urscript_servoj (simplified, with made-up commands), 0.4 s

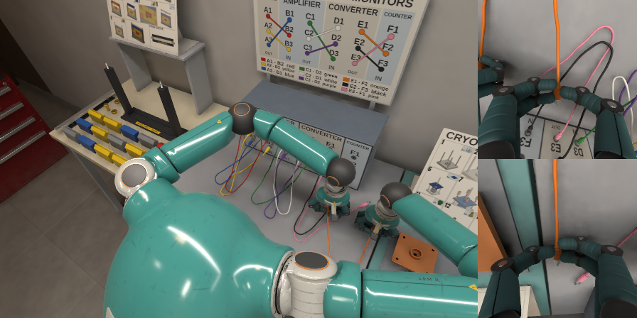R joints 83 94 -68 125 84 -67 -38, 438 -314 8, 12 4 -99, -4 100 4, 3, tips 0 -11 129, 12 9 130, -12 10 130. L joints 129 10 -85 82 94 -83 31, 396 -176 64, 11 5 -99, -37 93 1, 3, tips 0 12 129, 12 -8 130, -12 -10 130. Torso joints 379. Base. Camera -115 -275 868, 52 43 -74, 55 -83 -10
right: servoj([1.4460, 1.6472, -1.1786, 2.1778, 1.4636, -1.1774, -0.6669])
right: rq_move(248)
right: set_thumb([0.000, -0.011, 0.129])
right: set_index([0.012, 0.009, 0.130])
right: set_middle([-0.012, 0.010, 0.130])
left: servoj([2.2462, 0.1732, -1.4860, 1.4349, 1.6394, -1.4567, 0.5422])
left: rq_move(248)
left: set_thumb([0.000, 0.012, 0.129])
left: set_index([0.012, -0.008, 0.130])
left: set_middle([-0.012, -0.010, 0.130])
set_torso([0.379])
set_base([0.000, 0.000, 0.0000])

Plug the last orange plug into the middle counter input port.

right: servoj([1.4811, 1.6764, -1.1431, 2.1907, 1.5233, -1.2231, -0.6821])
right: rq_move(255)
right: set_thumb([0.000, 0.001, 0.120])
right: set_index([0.012, -0.001, 0.124])
right: set_middle([-0.012, -0.001, 0.124])
left: rq_move(255)
left: set_thumb([0.000, -0.001, 0.121])
left: set_index([0.012, 0.002, 0.124])
left: set_middle([-0.012, 0.002, 0.124])
